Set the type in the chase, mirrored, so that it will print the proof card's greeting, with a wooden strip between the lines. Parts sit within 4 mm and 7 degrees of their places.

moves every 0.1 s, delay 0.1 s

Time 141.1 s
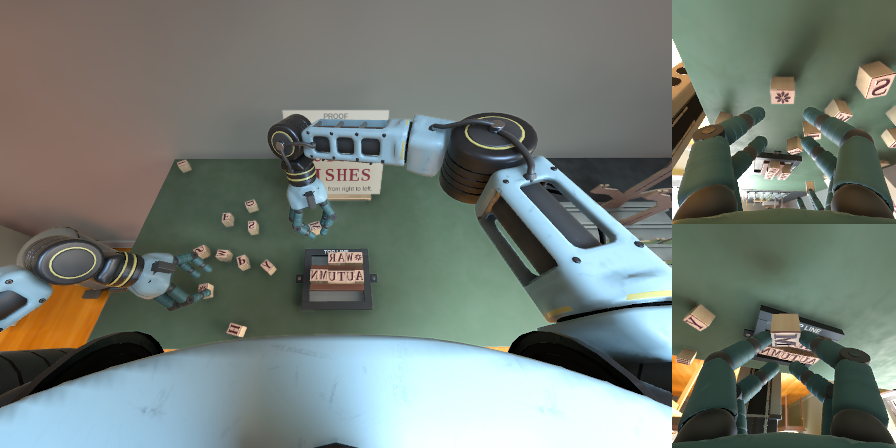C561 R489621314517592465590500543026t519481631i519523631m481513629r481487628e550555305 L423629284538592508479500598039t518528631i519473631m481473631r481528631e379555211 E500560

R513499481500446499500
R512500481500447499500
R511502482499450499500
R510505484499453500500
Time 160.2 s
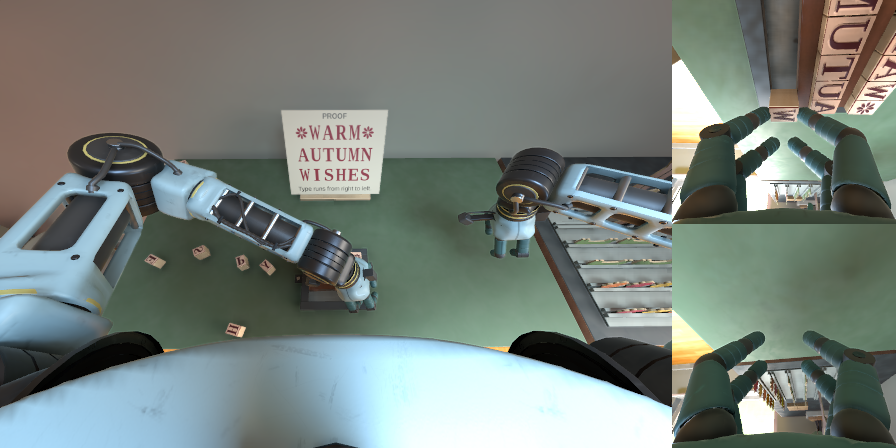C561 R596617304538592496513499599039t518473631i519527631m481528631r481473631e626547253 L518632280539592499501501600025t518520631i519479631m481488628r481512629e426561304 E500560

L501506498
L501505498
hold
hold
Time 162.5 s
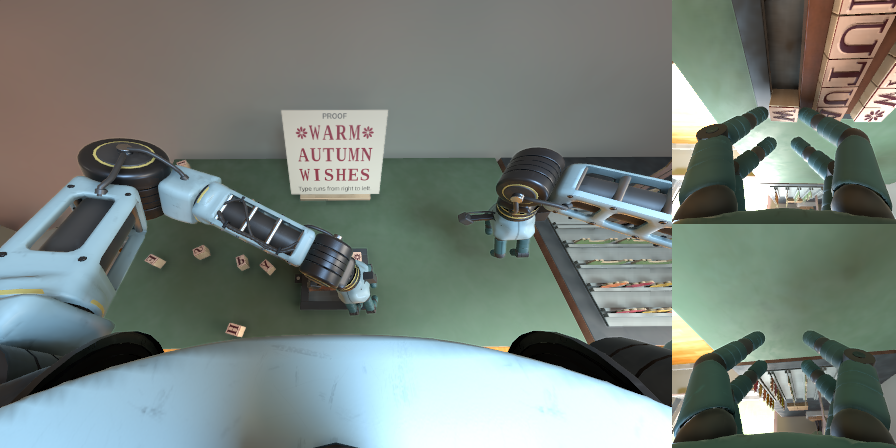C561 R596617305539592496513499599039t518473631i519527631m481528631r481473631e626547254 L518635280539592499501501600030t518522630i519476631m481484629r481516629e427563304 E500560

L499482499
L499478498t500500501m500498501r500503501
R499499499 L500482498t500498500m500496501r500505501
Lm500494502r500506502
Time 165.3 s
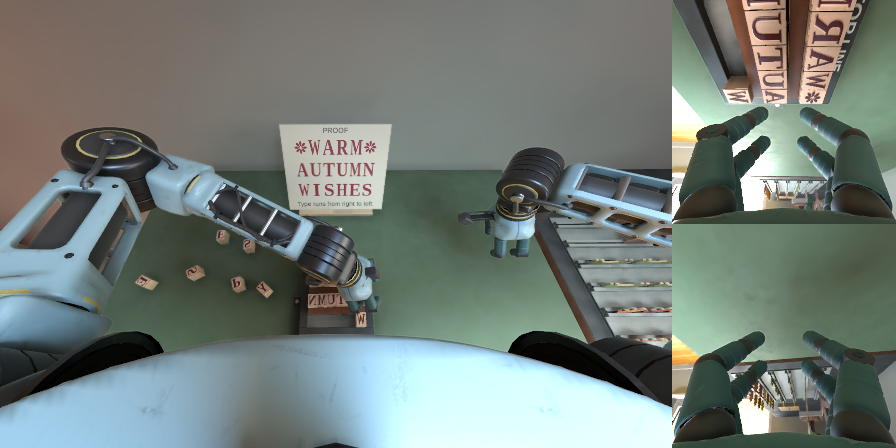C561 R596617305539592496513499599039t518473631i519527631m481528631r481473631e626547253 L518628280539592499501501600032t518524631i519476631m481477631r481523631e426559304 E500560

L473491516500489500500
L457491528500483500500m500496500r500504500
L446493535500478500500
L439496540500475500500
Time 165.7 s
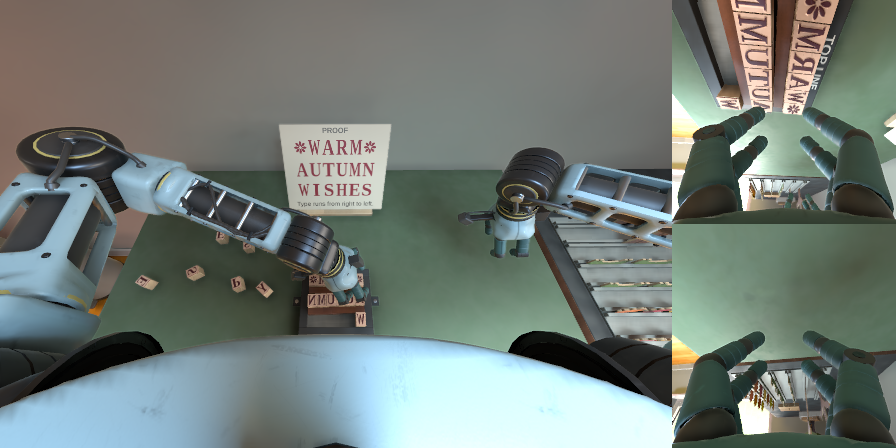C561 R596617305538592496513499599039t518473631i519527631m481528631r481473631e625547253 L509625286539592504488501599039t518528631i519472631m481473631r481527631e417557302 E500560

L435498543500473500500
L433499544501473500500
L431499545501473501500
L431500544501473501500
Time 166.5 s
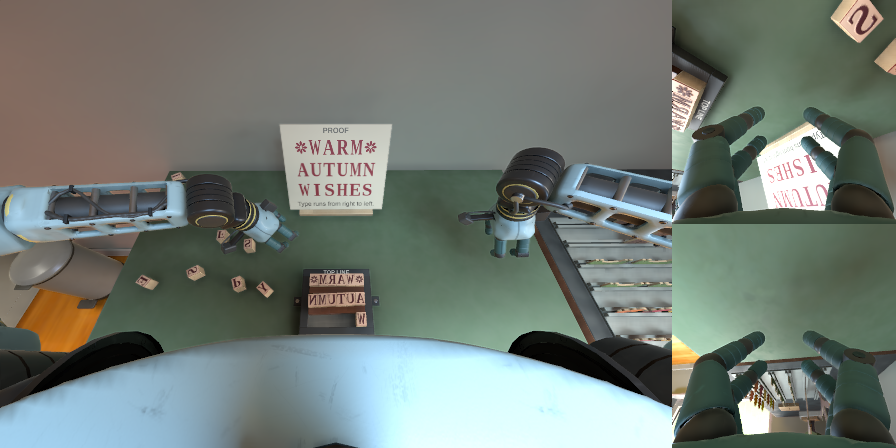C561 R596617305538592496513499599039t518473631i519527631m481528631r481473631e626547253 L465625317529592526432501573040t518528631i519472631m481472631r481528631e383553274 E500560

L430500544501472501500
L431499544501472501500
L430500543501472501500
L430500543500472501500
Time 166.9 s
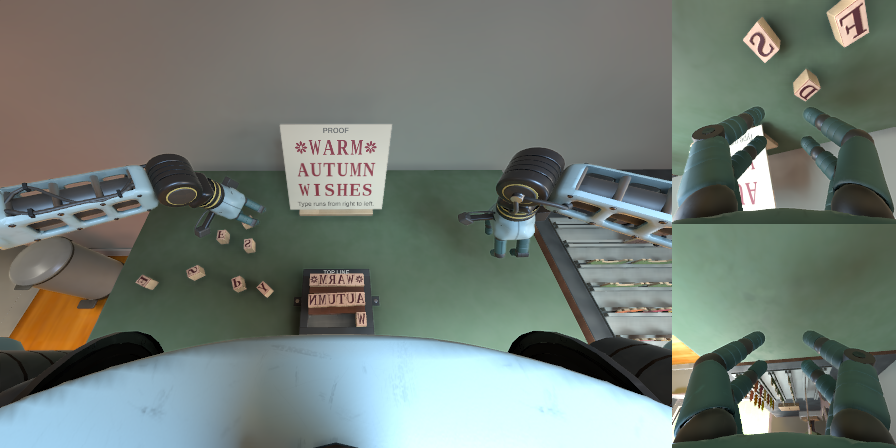C561 R596617305539592496513499599039t518473631i519527631m481528631r481473631e626547253 L441625333519592534412501548040t518528631i519472631m481472631r481528631e378552264 E500560

L430500543500472501500
L430499543501472501500
L431499543501472501500
L431499543501472501500e506496516
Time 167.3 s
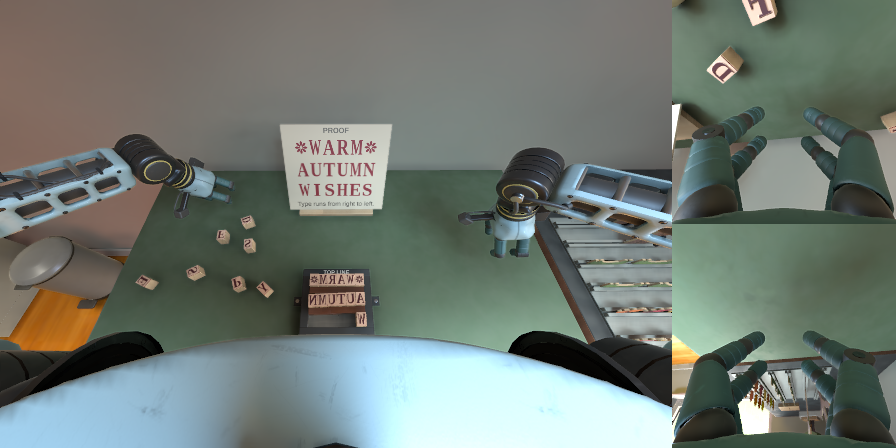C561 R596617305539592496513499599039t518473631i519527631m481528631r481473631e626547253 L418625348508592538402501517040t518528631i519472631m481472631r481528631e377552263 E500560

L431499542501472501500
L430499542501472501500
L431499542501472501500
L434501540501473501500
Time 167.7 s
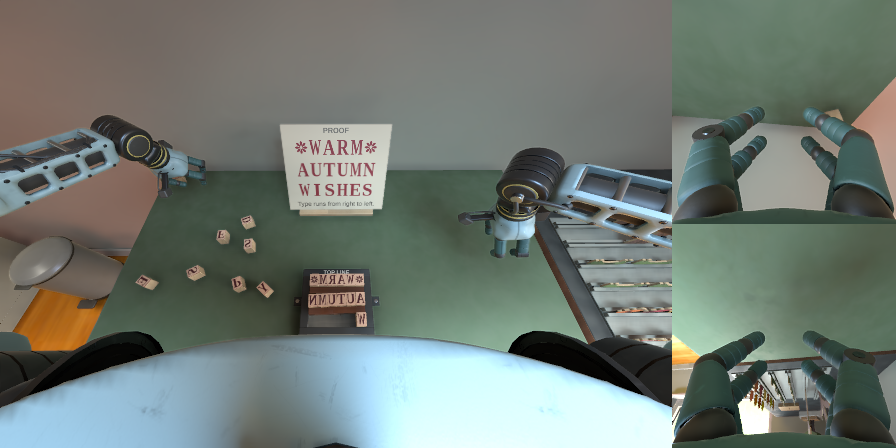C561 R596617305539592496513499599039t518473631i519527631m481528631r481473631e626547253 L394625362495592538401501485040t518528631i519472631m481472631r481528631e380551269 E500560

L439504537500475501500
L449509531501479501500
L461513524501483501500
L477511514
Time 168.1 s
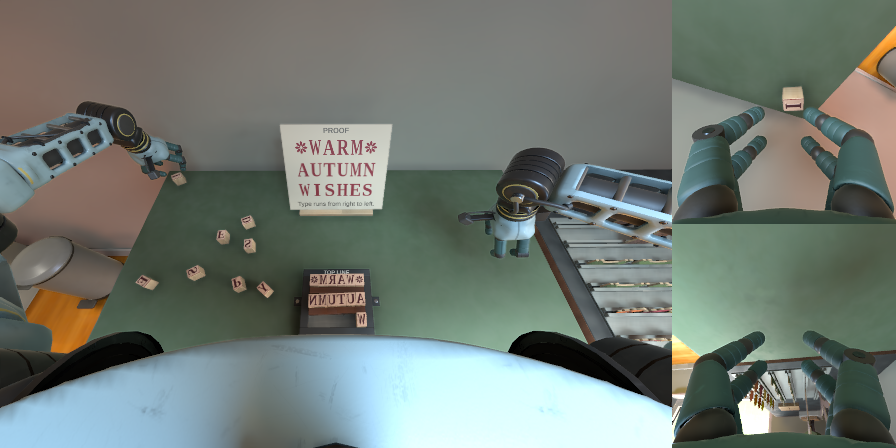C561 R596617304539592496513499599039t518473631i519527631m481528631r481473631e626547253 L374627375485592535409501459040t518528631i519472631m481472631r481528631e388554280 E500560

L489506507
hold
L500499500500499501500
L501499499
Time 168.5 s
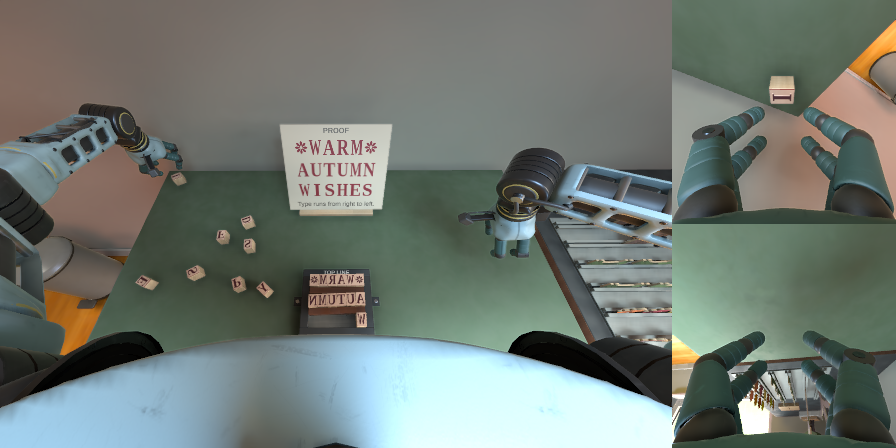C561 R596617304539592496513499599039t518473631i519527631m481528631r481473631e626547253 L369629377482592534412501453040t518528631i519472631m481472631r481528631e393557286 E500560

hold
hold
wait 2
L502498499
hold
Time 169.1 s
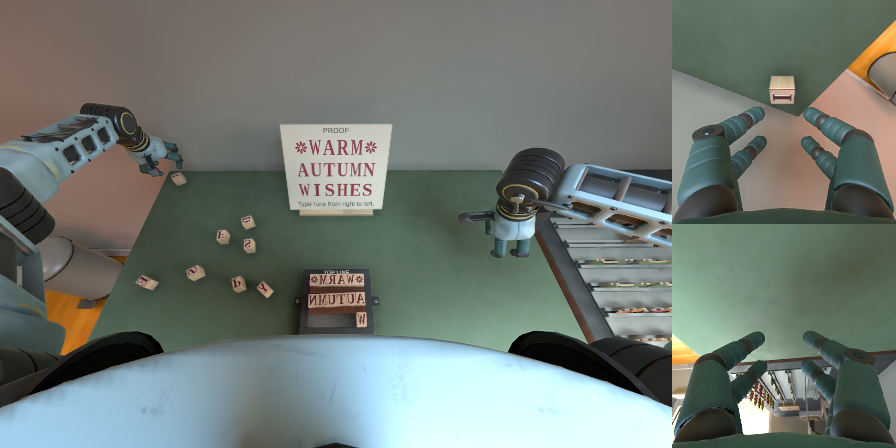C561 R596617304539592496513499599039t518473631i519527631m481528631r481473631e626547253 L369629377482592534412500452040t518528631i519472631m481472631r481528631e393557286 E500560

hold
hold
hold
L502508497
L503516496
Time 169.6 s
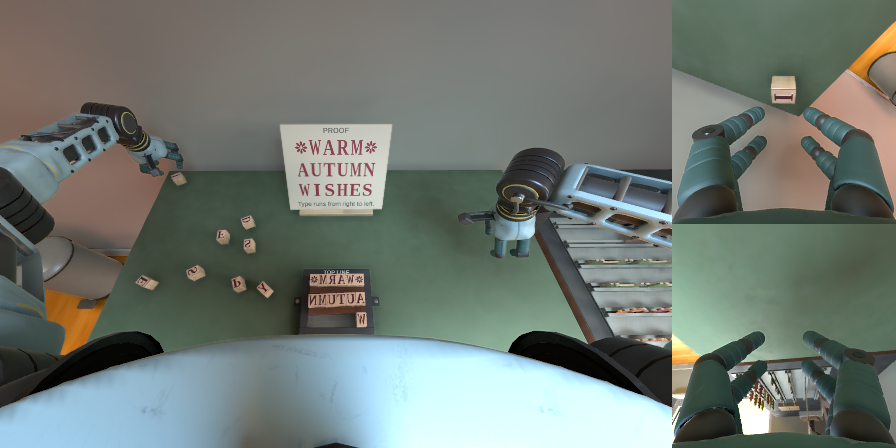C561 R596617304539592496513499599039t518473631i519527631m481528631r481473631e626547253 L370629378482592534412500452040t518528631i519472631m481472631r481528631e393557286 E500560

L503519497
L502517498
L501511498
L500506498t500495500i500506500m500505500r500495500
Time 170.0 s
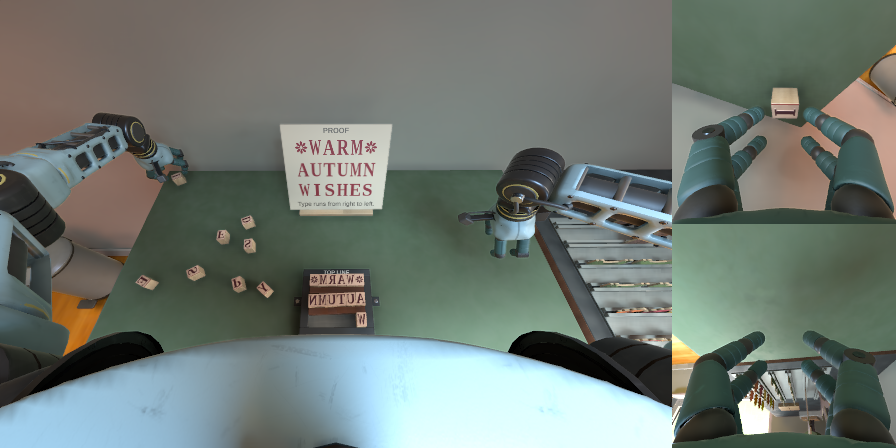C561 R596617304539592496513499599039t518473631i519527631m481528631r481473631e626547253 L370635377482592534412500452040t518528631i519472631m481472631r481528631e394560286 E500560

hold
L501500499t500495500m500505500
L501500499t500495500i500506500m500505500r500495500
Lt500495500m500505500r500495500
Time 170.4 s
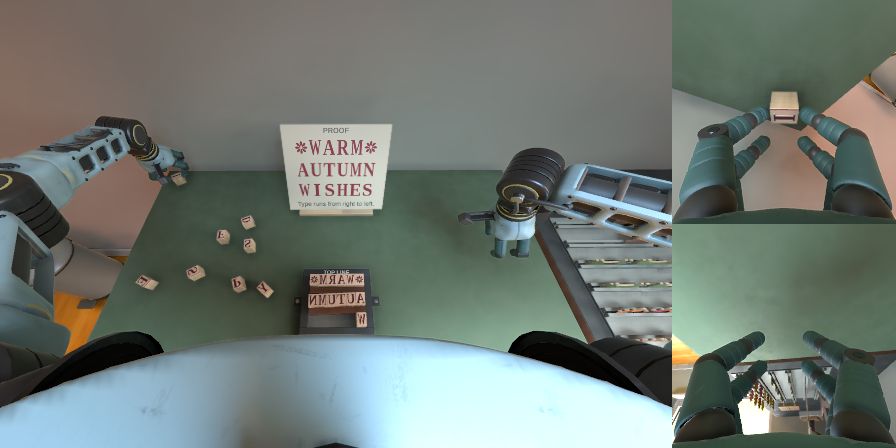C561 R596617304539592496513499599039t518473631i519527631m481528631r481473631e626547253 L370636377482592534412500452029t518523631i519477631m481477631r481523631e395561287 E500560

Lt500499500i500502500m500501500r500499500
Lt500497499i500507498m500504499r500496499
Lt500495498i500510497m500506498r500494498
L500498499i500509497
L500492499t500493498i500510497m500506498r500494498
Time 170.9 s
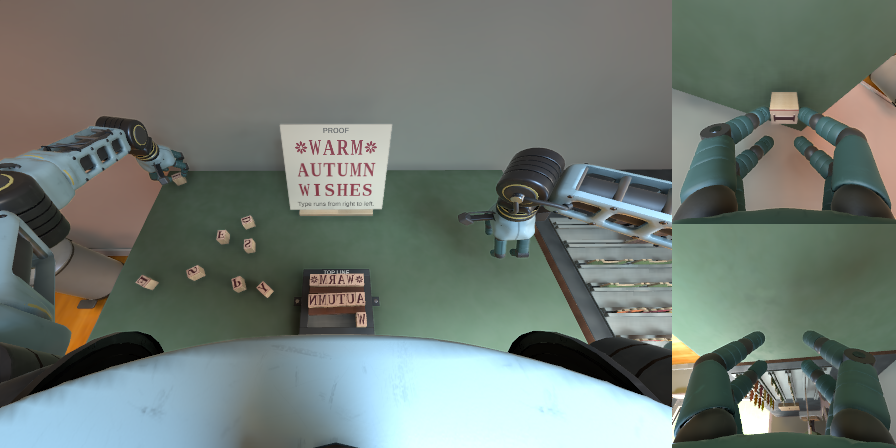C561 R596617304539592496513499599039t518473631i519527631m481528631r481473631e626547253 L370637377482592534412500452026t518521631i519479631m481482630r481518630e395561287 E500560

L500483498
L501473498e493484497
L502467497
L512467489500498500500
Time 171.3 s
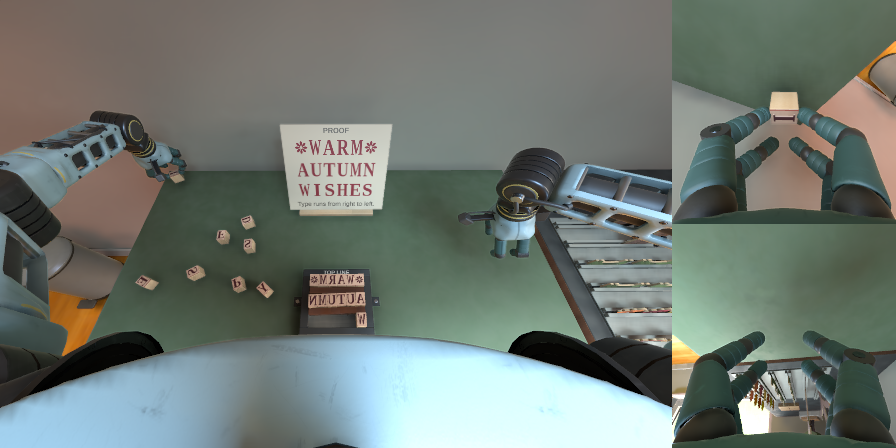C561 R596617304539592496513499599039t518473631i519527631m481528631r481473631e626547253 L370632377482592534412500452025t518521631i519479631m481487629r481513628e393558286 E500560

L524472479500495500500
L538479467500491500500
L549485459500488500500
L557491453500487500500
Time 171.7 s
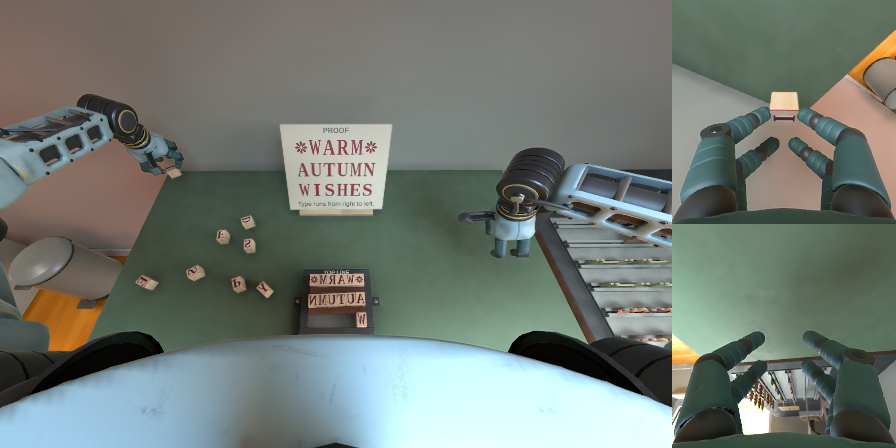C561 R596617304539592496513499599039t518473631i519527631m481528631r481473631e626547253 L377622371480592533414500448025t518521631i519479631m481487629r481513628e386551279 E500560

L562496450500486500500
L563498448500486499500
L563500447499486499500e497498494
Re499497502 L564500447499486499500e501497501
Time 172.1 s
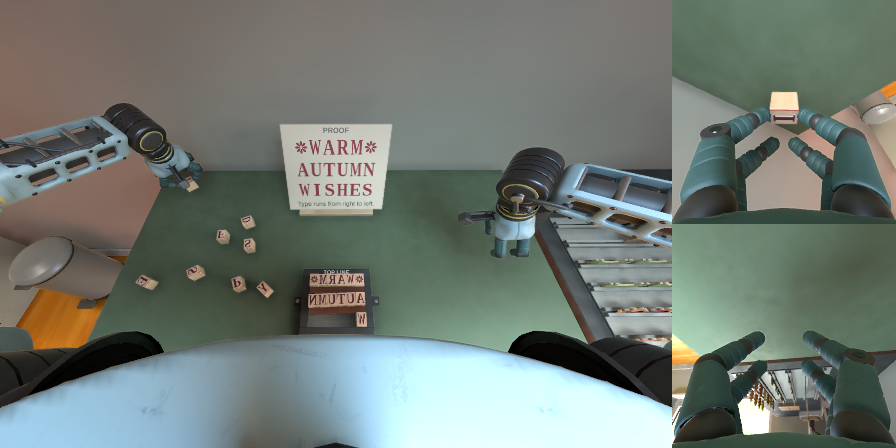C561 R596617305539592496513499599039t518473631i519527631m481528631r481473631e626547253 L397620355474592530424500435025t518521631i519479631m481487629r481513628e381549271 E500560

L564500447499485499500e506498509
L564500447499485500500e508500515
L563500448499485500500e513500522
L563500447499486500500e518501528
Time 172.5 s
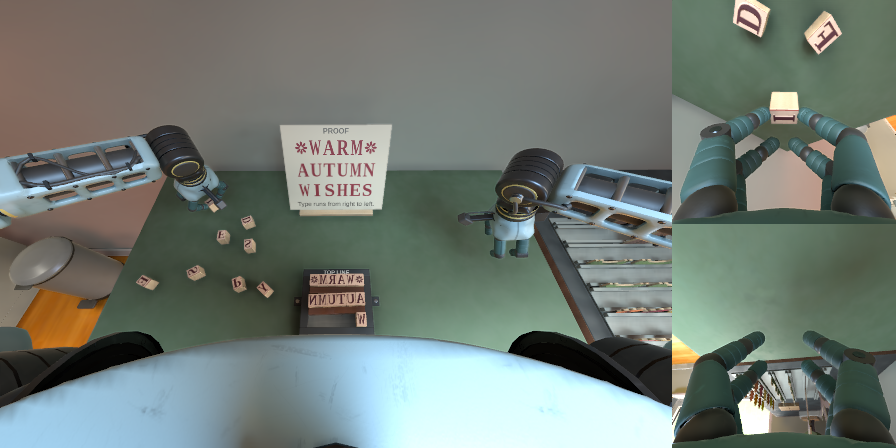C561 R596618305539592496513499599039t518473631i519527631m481528631r481473631e626547254 L418620338470592526436500423025t518521631i519479631m481487628r481513628e382549272 E500560

L563500447499486499500e525502533
L563500447499485499500e531504538
L563501447499485499500e539506542
L563501447499485500500
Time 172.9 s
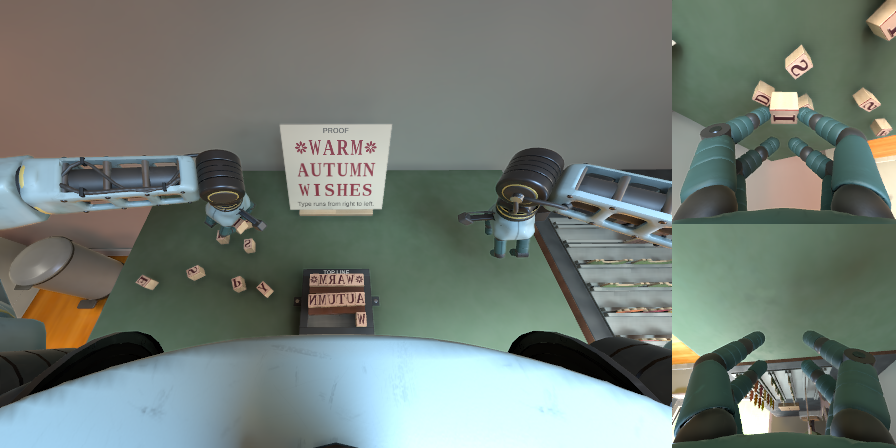C561 R596617305539592496513499599039t518473631i519527631m481528631r481473631e626547254 L439620320466592521449501414025t518521631i519479631m481487628r481513628e389549282 E500560

L564501447499486500500
L564500447499486499500e563509541
L564500447499486499500e571499538
L564500447500486499500e579496532
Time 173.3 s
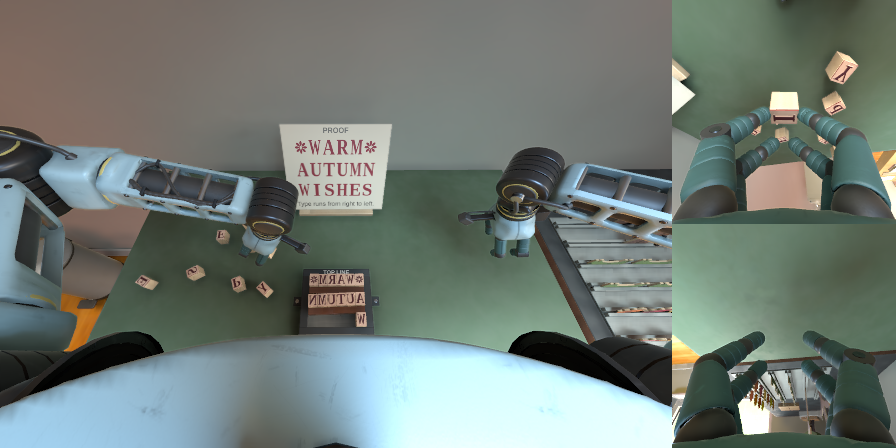C561 R596617305539592496513499599039t518473631i519527631m481528631r481473631e626547253 L460620303463592514464500407025t518521631i519479631m481487628r481513628e406552297 E500560

L564500447500485499500e584495524
L563500446499485499500e583498515
L562500446499485499500e580506506
L560502448499486499500e575513498
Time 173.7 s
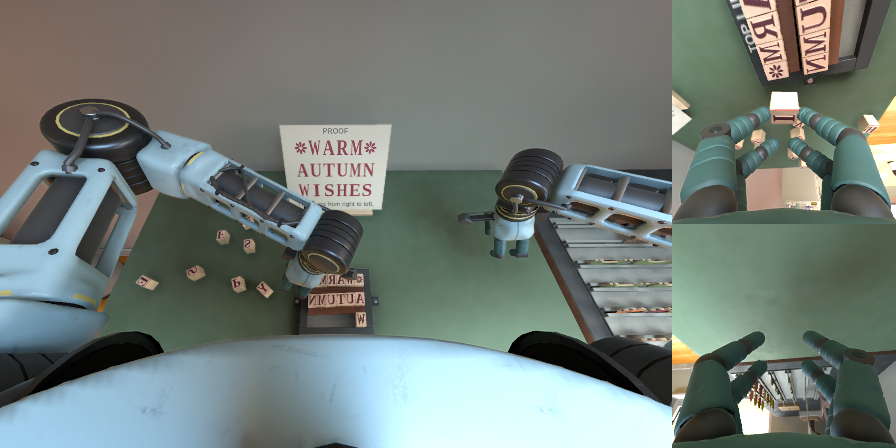C561 R596618304539592496513499599039t518473631i519527631m481528631r481473631e625547253 L481621285461592509480501402025t518521631i519479631m481487628r481513628e433551306 E500560

L556506452499487499500e568516492
L547511459499489499500e555518489
L537514468499492498500
L523511479499495498500
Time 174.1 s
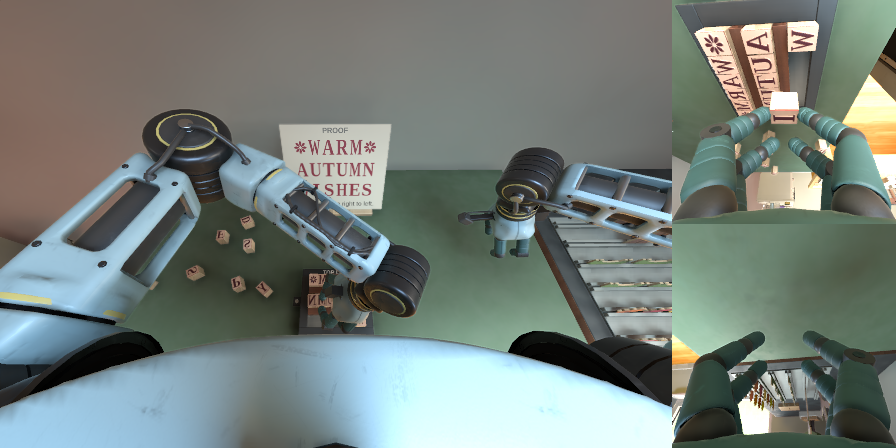C561 R596617305539592496513499599039t518473631i519527631m481528631r481473631e625547254 L499622269460592503495501400025t518521631i519479631m481487628r481513628e456555304 E500560

hold
hold
hold
hold
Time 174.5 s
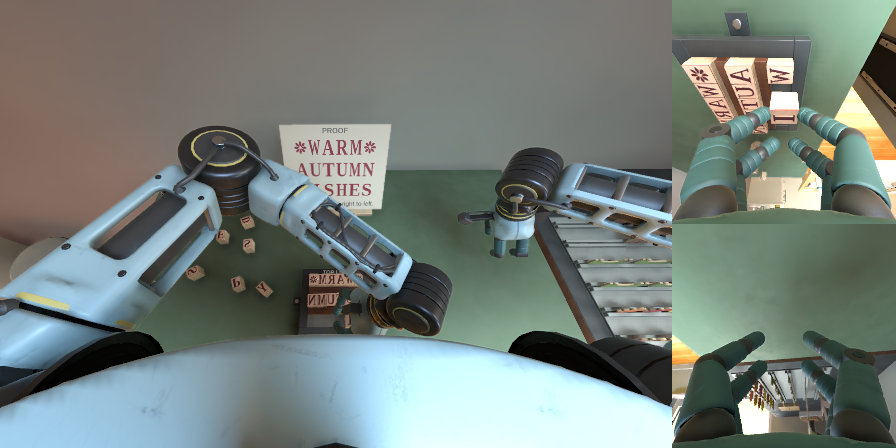C561 R595618305539592496513499599039t518473631i519527631m481528631r481473631e625547254 L505625265461592500500500400025t518521631i519479631m481487628r481513628e463558302 E500560

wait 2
L499500499
L498501499
hold
L498500499
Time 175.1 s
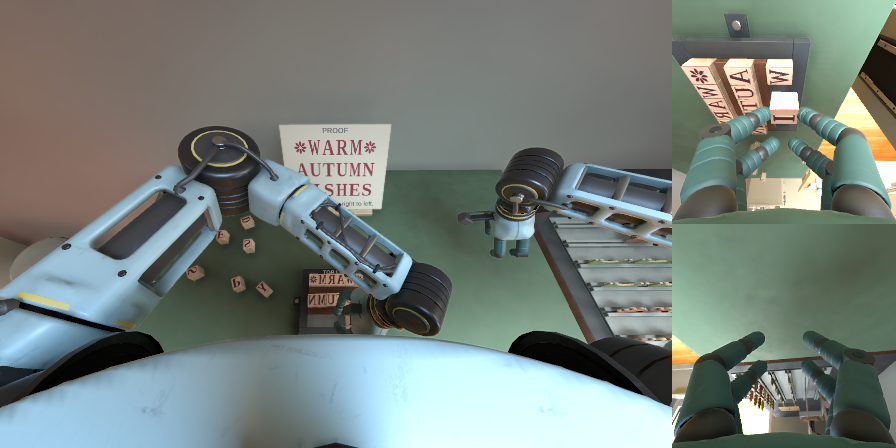C561 R596618305538592496513499599039t518473631i519527631m481528631r481473631e625547254 L505625264461592500500500400025t518521631i519479631m481487628r481513628e462558302 E500560

hold
hold
L499506501501500501500
L500513502
L500516501
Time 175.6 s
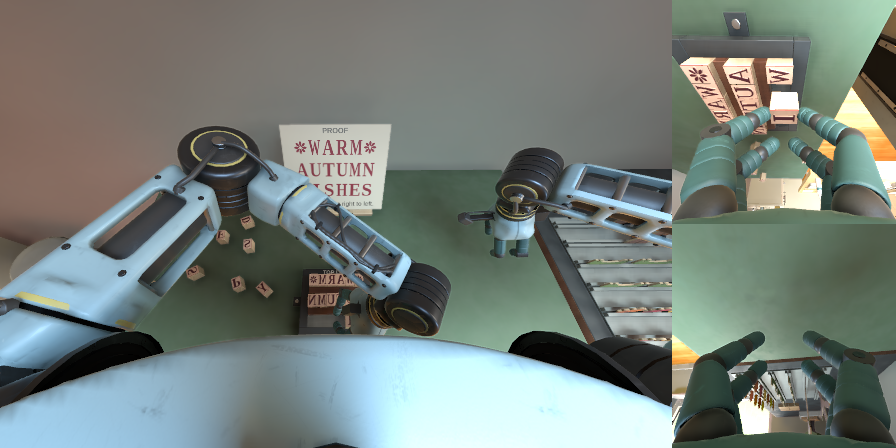C561 R596618305539592496513499599039t518473631i519527631m481528631r481473631e625547254 L505626265461592500500500400025t518521631i519479631m481487628r481513628e462558302 E500560

L500515500
L499510501
L499505502
L500502502
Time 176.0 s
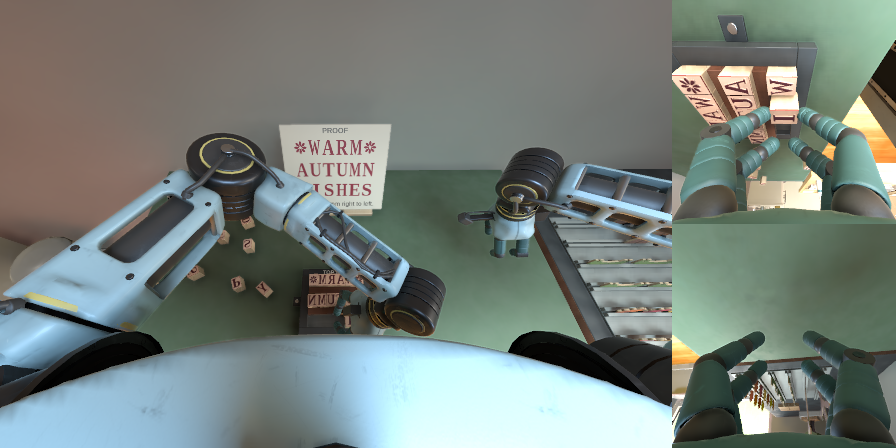C561 R595618305538592496513499599039t518473631i519527631m481528631r481473631e625547254 L505631265460592501500501400025t518521631i519479631m481487628r481513628e463560302 E500560

L500502502
L500504501
L500507500
L500508499
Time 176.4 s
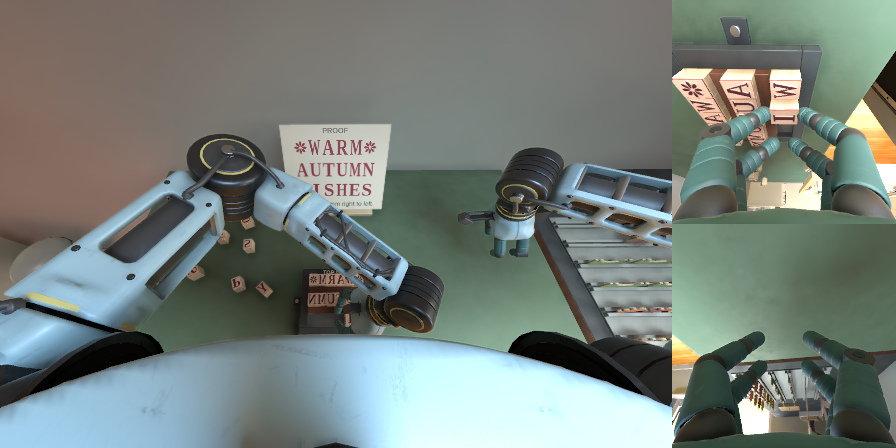C561 R596618305539592496513499599039t518473631i519527631m481528631r481473631e625547254 L506632266460592501500501400025t518521631i519479631m481487628r481513628e463561302 E500560

L501507498
L501505498
L500504498
hold
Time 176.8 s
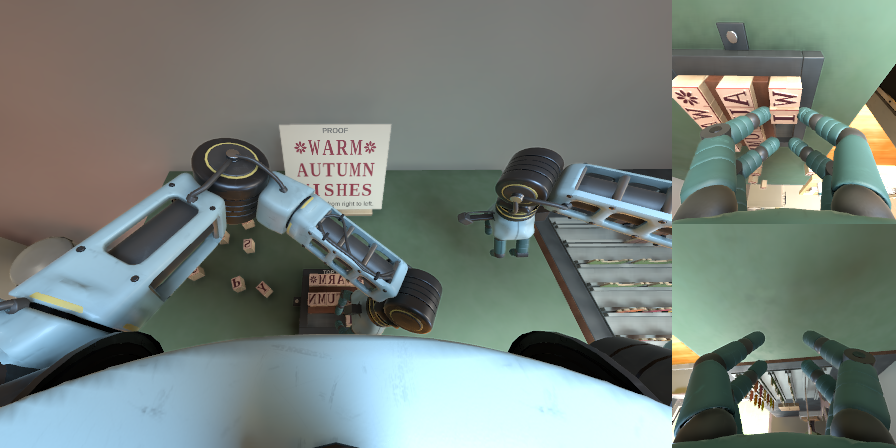C561 R596618305539592496513499599039t518473631i519527631m481528631r481473631e625547254 L506634266460592501500501400025t518521631i519479631m481487628r481513628e464562301 E500560

hold
hold
Lt500496499i500508498
Lt500499500i500503499
Lt500501500i500499500m500499500r500501500
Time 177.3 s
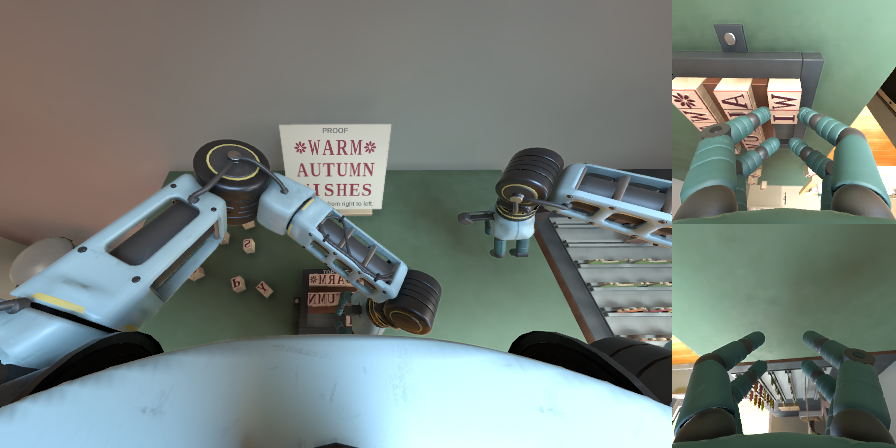C561 R596618305539592496513499599039t518473631i519527631m481528631r481473631e625547254 L506635266460592501500501400025t518521631i519479631m481487628r481513628e464562301 E500560

Lt500503500i500497500m500497500r500503500
Li500497500
Lm500497500r500503500
Lt500499500
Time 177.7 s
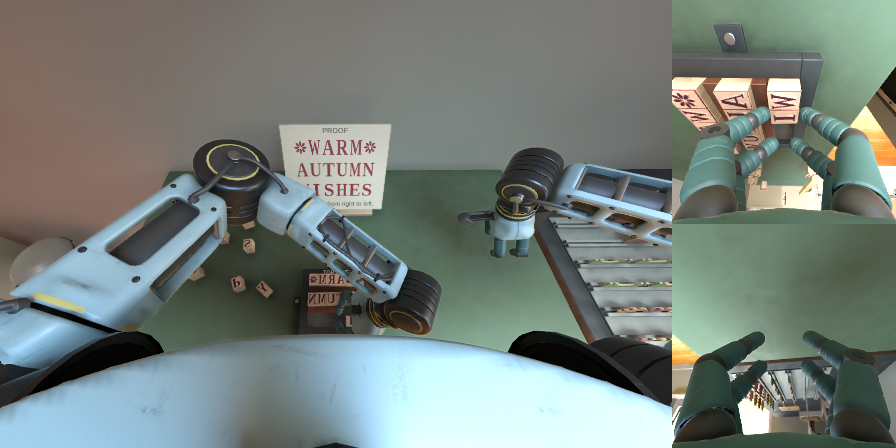C561 R596618305539592496513499599039t518473631i519527631m481528631r481473631e625547254 L506635266460592501500501400029t518524631i519478631m481486629r481515628e464562301 E500560

L499495499t500499500i500497500
L499490499
L499482499i500497500
L499477499i500499500m500496501r500504501
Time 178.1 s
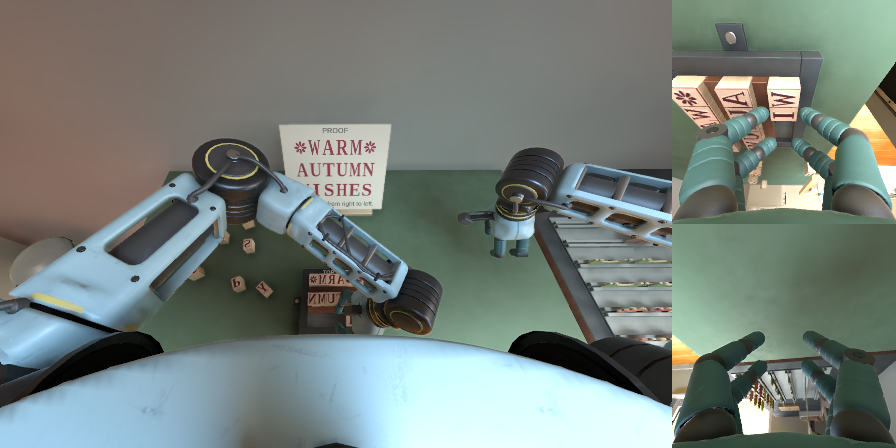C561 R596618305539592496513499599039t518473631i519527631m481528631r481473631e625547254 L506634266461592501500501400031t518523631i519476631m481484629r481516628e464562301 E500560

L499482499t500501500i500501500m500494502r500505502
L499490499m500494502r500506502
Lm500495502
Lm500497501r500503501
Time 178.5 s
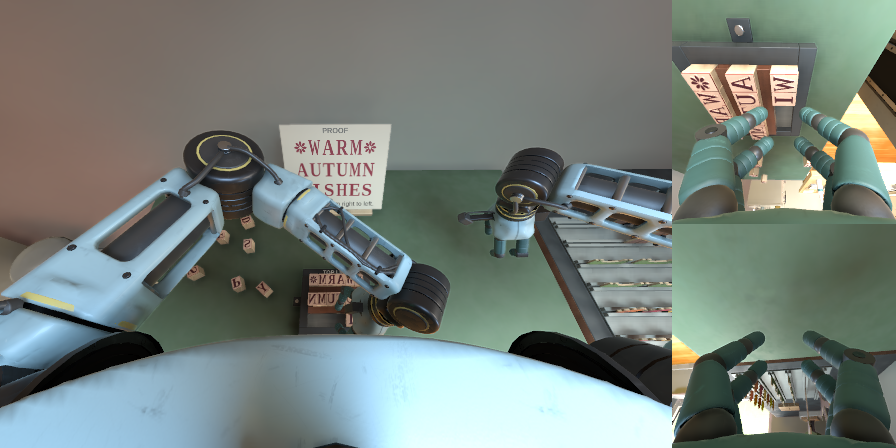C561 R596618305539592496513499599039t518473631i519527631m481528631r481473631e625547254 L506628266461592501500501400032t518524631i519476631m481480630r481520630e463559302 E500560

Lr500502501
hold
B496500500
B485500500
B469500500
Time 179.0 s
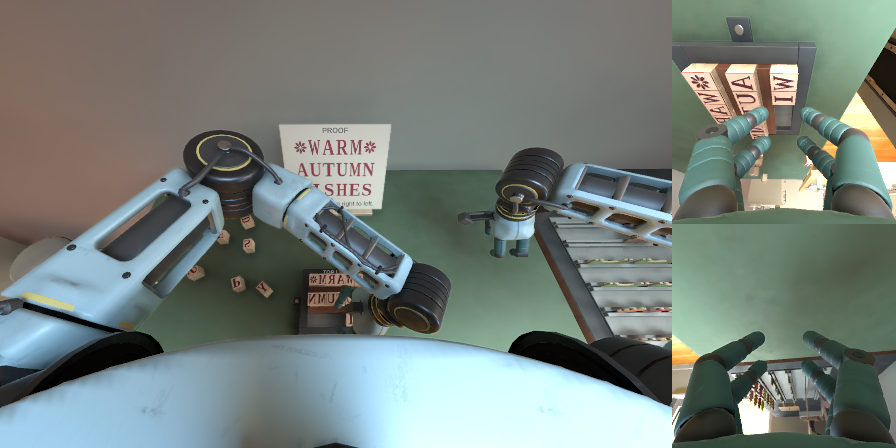C561 R596618304539592495513500599039t518473631i519527631m481528631r481473631e625547253 L506628265460592501500501400032t518524631i519476631m481477631r481523631e463559301 E500560

B456500500
B448500500
B447500500
B452500500
